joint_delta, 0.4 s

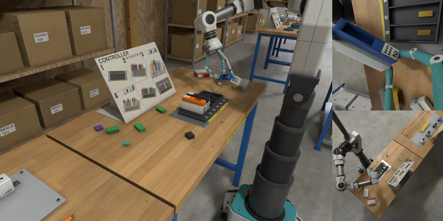R joints 92 44 -110 101 -73 84 -93, 370 -141 983, -39 1 -92, 76 -56 -33, 87, tips 0 -105 195, 17 15 200, -17 14 200. Torso joints 458. Base. Camera -15 967 1398, 48 -74 -48, -83 -55 2

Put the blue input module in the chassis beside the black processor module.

R433576583542505341299485t500529509i496479495m504479495 T502 B500500500
